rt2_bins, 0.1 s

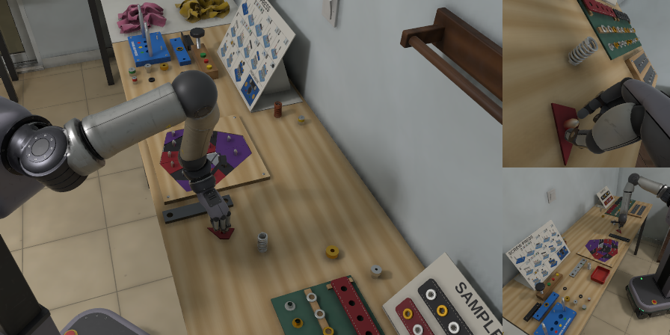R 344 -321 20, 0 0 -100, -41 -91 1, 9, tips 12 24 105, 13 54 105, 5 37 62, -8 34 55. Base. Camera -319 -830 1002, 62 39 -68, 52 -85 -1

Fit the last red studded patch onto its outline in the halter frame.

0 128 128 128 128 128 128 227 128 128 128 128 128 128 128 128 128 128 128 128 128 128 128
